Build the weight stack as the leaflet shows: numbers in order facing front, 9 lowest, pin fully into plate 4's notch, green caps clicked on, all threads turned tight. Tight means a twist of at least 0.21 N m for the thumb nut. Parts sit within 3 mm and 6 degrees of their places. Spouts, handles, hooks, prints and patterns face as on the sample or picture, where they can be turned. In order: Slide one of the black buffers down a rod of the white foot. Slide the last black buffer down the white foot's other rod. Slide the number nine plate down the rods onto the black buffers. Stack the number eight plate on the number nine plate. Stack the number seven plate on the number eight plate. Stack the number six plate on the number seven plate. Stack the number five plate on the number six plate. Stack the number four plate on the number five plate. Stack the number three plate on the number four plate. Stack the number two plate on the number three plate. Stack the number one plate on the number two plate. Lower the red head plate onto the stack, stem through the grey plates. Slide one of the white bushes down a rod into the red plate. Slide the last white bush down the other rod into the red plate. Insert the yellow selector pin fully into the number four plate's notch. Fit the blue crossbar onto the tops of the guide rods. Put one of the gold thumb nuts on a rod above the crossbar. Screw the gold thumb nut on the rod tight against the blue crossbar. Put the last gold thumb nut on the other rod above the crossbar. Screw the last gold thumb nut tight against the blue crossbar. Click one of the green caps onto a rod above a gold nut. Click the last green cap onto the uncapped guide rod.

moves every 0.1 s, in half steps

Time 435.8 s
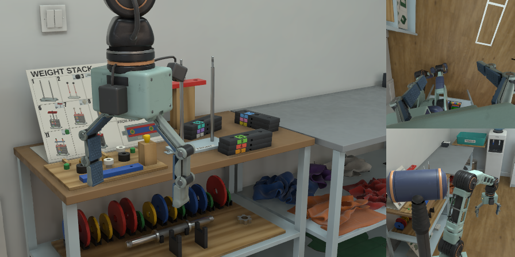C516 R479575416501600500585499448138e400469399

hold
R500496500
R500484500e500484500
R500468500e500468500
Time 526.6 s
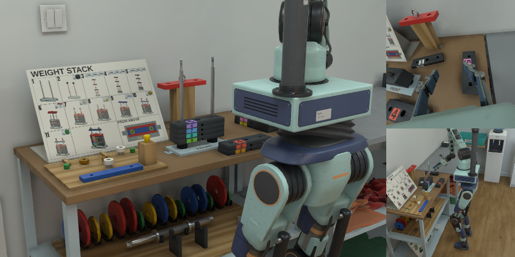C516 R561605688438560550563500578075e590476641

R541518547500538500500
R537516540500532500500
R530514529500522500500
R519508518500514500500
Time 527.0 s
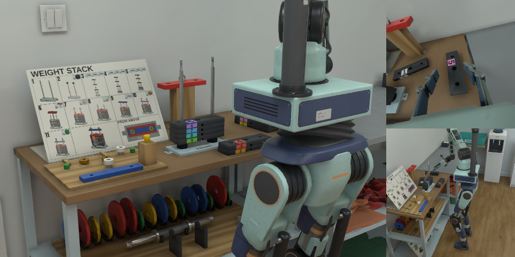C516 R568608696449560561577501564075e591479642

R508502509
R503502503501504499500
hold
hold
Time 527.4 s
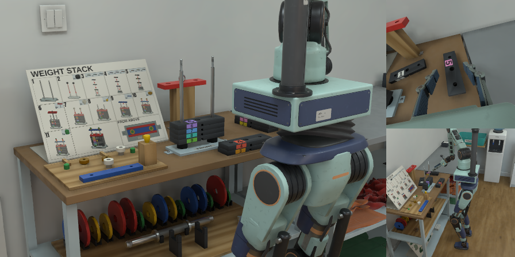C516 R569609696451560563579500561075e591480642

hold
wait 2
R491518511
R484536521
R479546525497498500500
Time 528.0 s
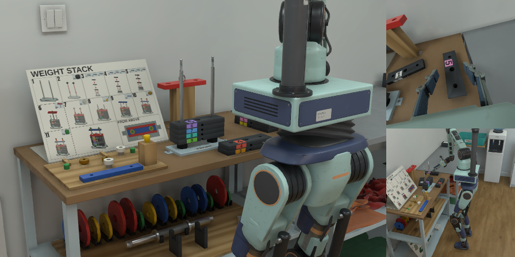C516 R567613699451560563579500562075e591484645

R481544523
R485534519
R490524512
R496512507
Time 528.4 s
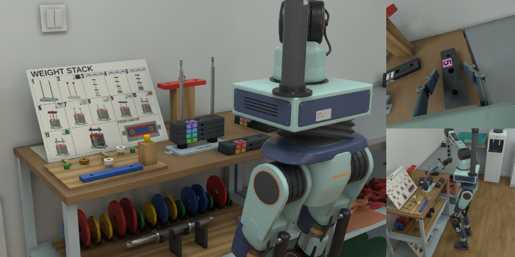C516 R564620703450561562578501562075e589491649

R499504501
hold
hold
R500500500500500500460
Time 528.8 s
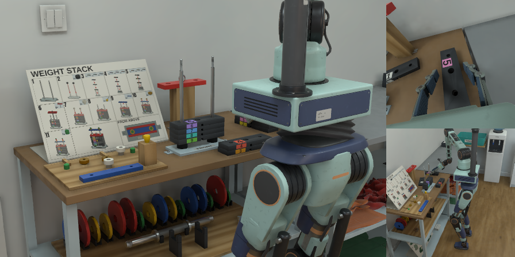C516 R563621703450561562578500562075e589491649

R500500500500500500460
R501500499500500500460
R501500499500500500460
R499500499500500500460
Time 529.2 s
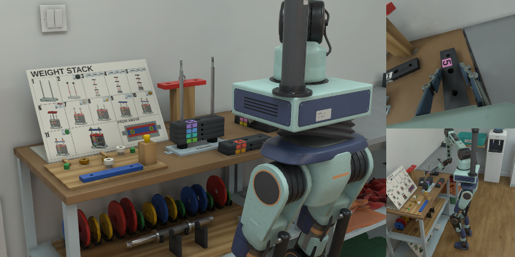C516 R563621703451561562578500562054e589491649

R499500499500500500490
R494488497500498500490
R486468491500492500490
R471442486503482500500
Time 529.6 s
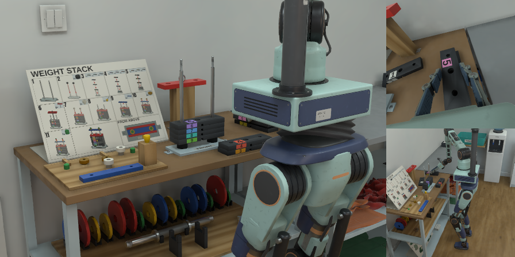C516 R561617702448562559576501565054e588489648

R457426480504472502500
R449424471503466503500
R447428470503464503500
R447430470503464503500
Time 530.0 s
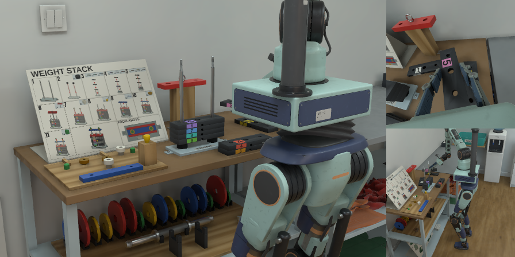C516 R550603695435561544556501583054e585477642

R446434468503464503500
R446436468504464504500
R446436468504464504500
R449436468501466504500
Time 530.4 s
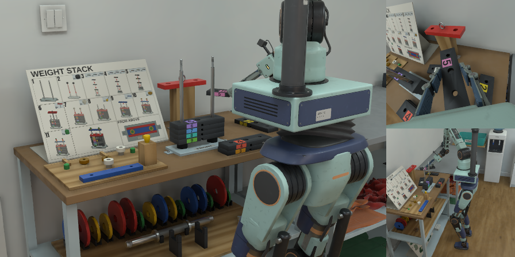C516 R539590688424560525532500595054e580468637

R446434468500466503500
R447434470500466503500
R449434471501464504500
R450432470501464504500
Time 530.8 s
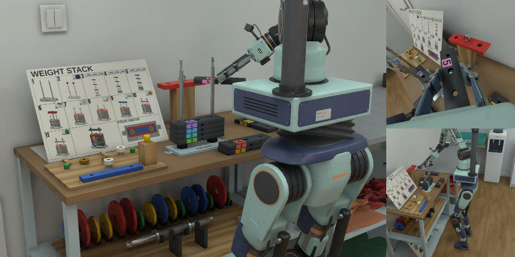C516 R527577682420560503505501600054e574462632

R447428470500466503500
R447428470501466501500
R447428467501464501500
R449430466500466503500
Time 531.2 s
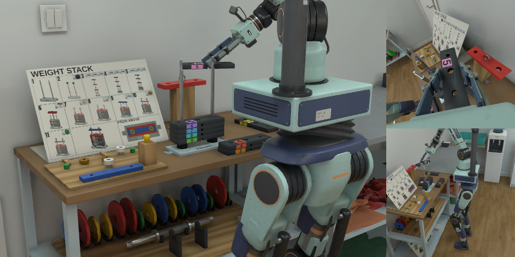C516 R515562675423561481478502597054e567457627

R448430464500466503500
R448434461500464503500
R451440459501466501500
R457450463501472501500
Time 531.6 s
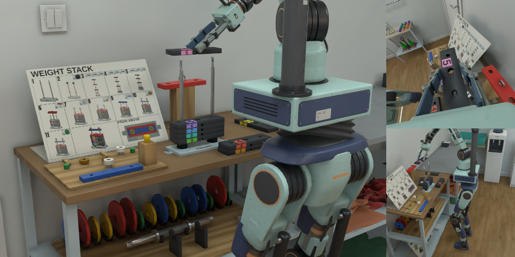C516 R504549666431561462453501588054e561454623

R468460472501478501500
R482476484500486503500
R492486491
R499492496500498503500
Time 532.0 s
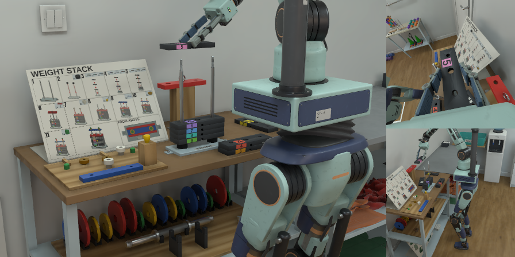C516 R500545663434561456445501584054e559453621

hold
hold
hold
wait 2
R512498478
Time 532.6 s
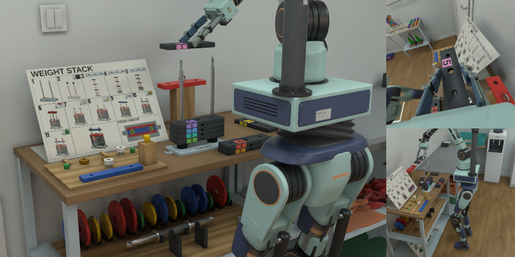C516 R500545662434561456445500583054e559453621

R523500454
R531502433500500500500
R532506432
R525526447499498499500
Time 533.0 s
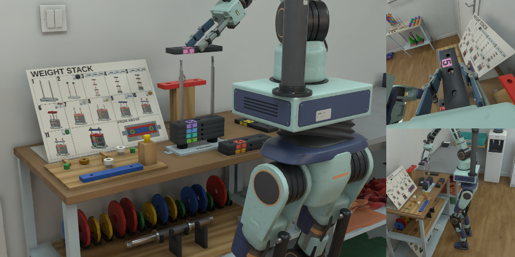C516 R506548649434562457445500584054e561448613

R517544471
R507550490
R503546497
R501534499
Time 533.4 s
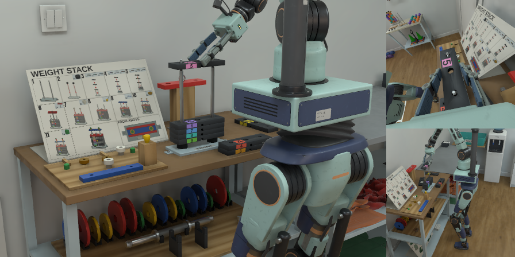C516 R507559646435562456444501583054e560450617

R503522500
R503508500
hold
hold
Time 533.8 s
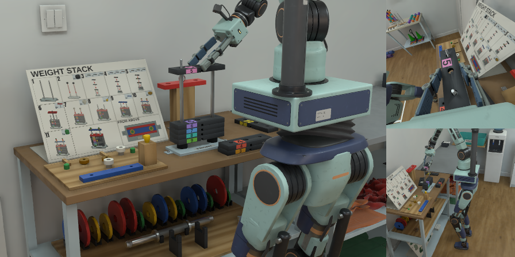C516 R507562646435562456445501583054e560452619

hold
R501518501e505510514
R501544501e503522533
R501570501e500536547
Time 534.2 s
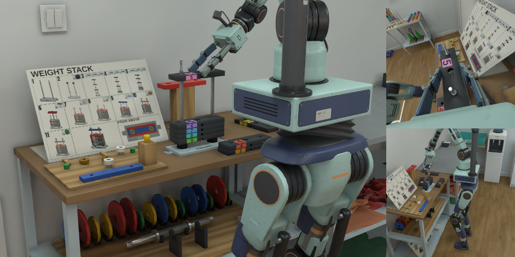C516 R507569646435562456445501583054e560454623

R501584499e497548555
R501592499e496556558
R501590499e497558555
R501586499e497560552
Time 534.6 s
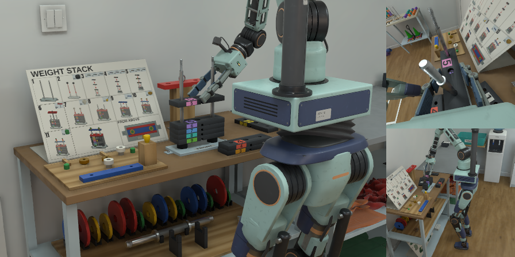C516 R507590646435562456444501583055e559467636

R501578499e498556545
R503556500e499542531
R504534499e499526517
R503510500e501508504
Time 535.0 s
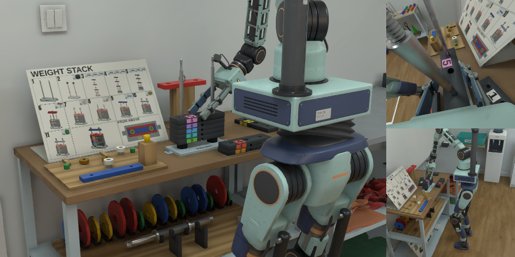C516 R507602646435562456444501583055e559477643

Re503500500
hold
hold
R500500500500500500520
hold
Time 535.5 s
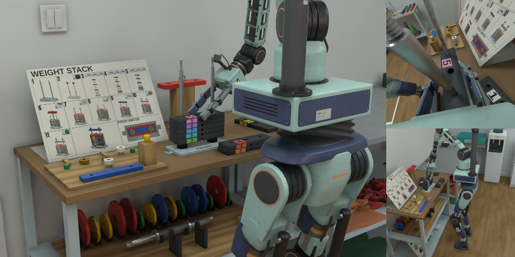C516 R507602646435562456444501583055e559477643

hold
hold
hold
R501500499
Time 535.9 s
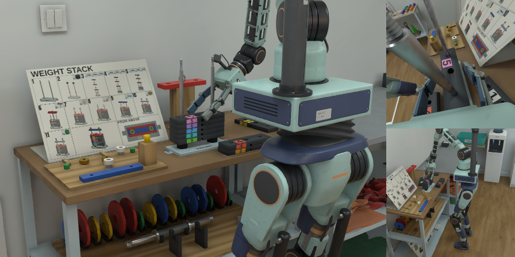C516 R507602646435562456444501583075e559477643

R503496500
R515482510
R532466520
R556456530
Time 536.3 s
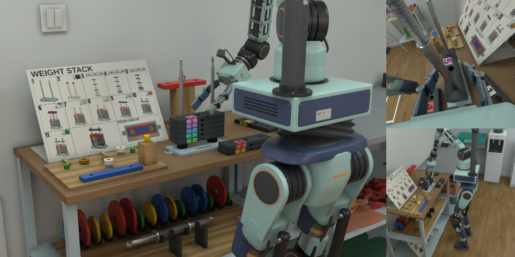C516 R512596649435562456445501583075e560474642

R575460534500502500500
R592480526499502501500
R599502512498502504500
R595526494497502503500e556524516
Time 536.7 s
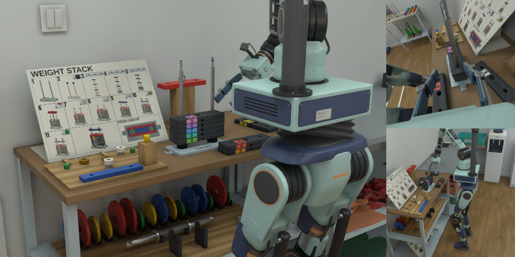C516 R533594653433561457446500584075e569473641

R587544479499502501500
R583556469
R572558466500498500500
R555546474
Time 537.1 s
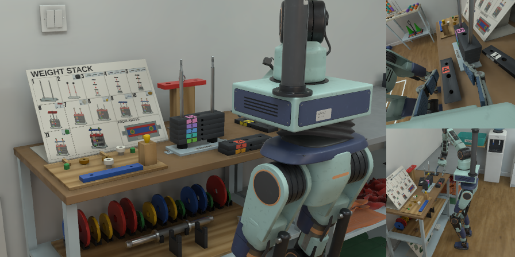C516 R550605647433560457446501584075e580481646

R540530484500496497500
R524516491
R510508496
R503502500500500500500
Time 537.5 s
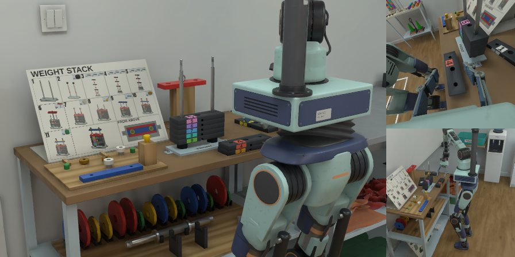C516 R554609645434561456445501583075e583485647

hold
hold
hold
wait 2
R488520492
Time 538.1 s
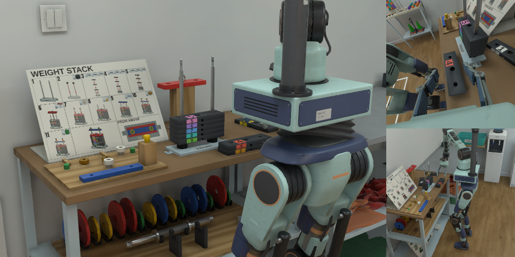C516 R554609645434561456445501584075e583485647

R478538485
R472546482
R474544483
R481536488
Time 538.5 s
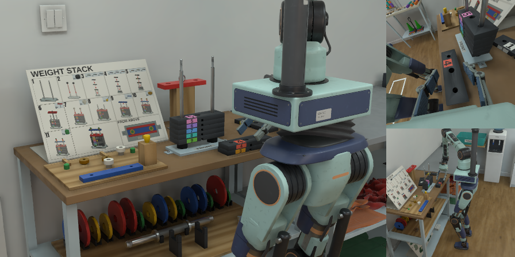C516 R548619641434560455445501583075e581491650

R486528491
R493514496
hold
hold
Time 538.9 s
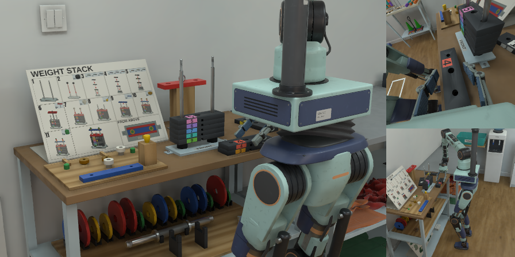C516 R547621640434560456445501583075e581494652

hold
hold
R499500501
hold
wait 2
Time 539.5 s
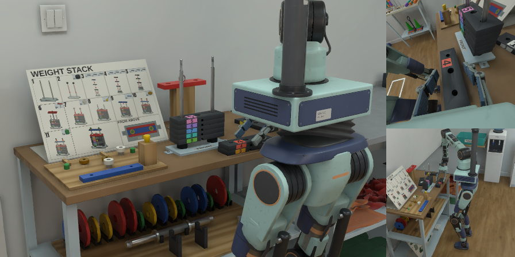C516 R547621641434561456445501583075e581494652

R500500500500500500460
R500500500500500500460
R500500500500500500460
R500500500500500500460
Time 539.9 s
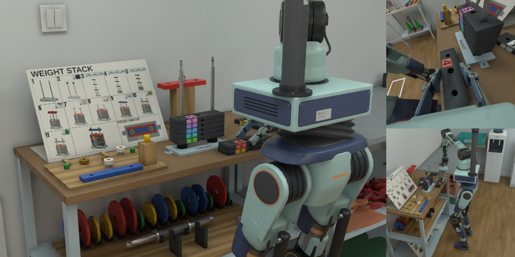C516 R547621641434561456445501583054e581494652

R500500500500500500490
R500500500500500500490
R500484500500500500490
R496458498e501458483
